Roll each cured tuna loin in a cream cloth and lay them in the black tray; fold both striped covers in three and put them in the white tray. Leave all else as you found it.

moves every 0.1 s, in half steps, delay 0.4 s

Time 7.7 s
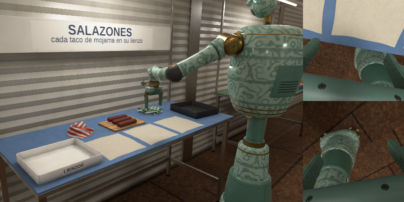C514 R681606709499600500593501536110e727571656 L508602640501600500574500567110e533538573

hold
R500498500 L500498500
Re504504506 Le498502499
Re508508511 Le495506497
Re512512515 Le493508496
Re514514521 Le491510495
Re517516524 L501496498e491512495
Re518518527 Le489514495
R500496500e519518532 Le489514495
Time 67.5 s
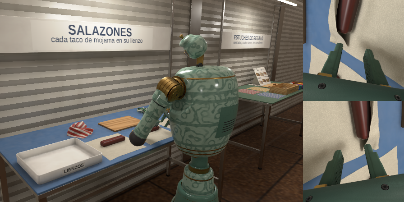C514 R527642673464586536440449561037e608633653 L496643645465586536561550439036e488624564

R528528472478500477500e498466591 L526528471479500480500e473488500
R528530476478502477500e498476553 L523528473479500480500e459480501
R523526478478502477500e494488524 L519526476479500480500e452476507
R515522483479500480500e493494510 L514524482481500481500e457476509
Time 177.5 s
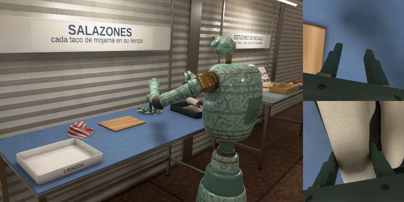C514 R585625791500600500580500560050e643598756 L509632707500600500570500428038e516593636

R497540496
R498538499
R499542497
R501542498
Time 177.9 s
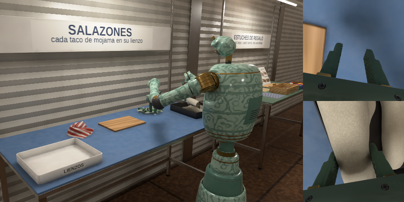C514 R585628790500600500580500560050e643598755 L509632707500600500570500428038e516593636

R501540498e497518480
R500536500
R504534502
R504530502e490516477
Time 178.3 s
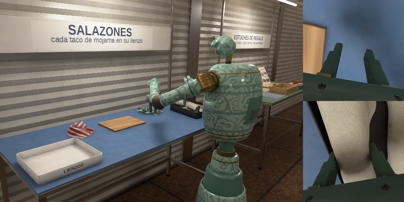C514 R584637790500600500580500560050e640604750 L509632707500600500570500428038e516593636

R507524504e492514480
R511520505
R515514510
R517512511
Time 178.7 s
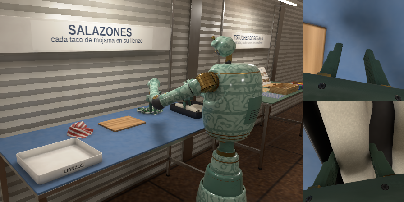C514 R584646790500600500580500560050e639607746 L509632707500600500570500428038e516593636

R517508511
R517506511
R517504511
R513502509
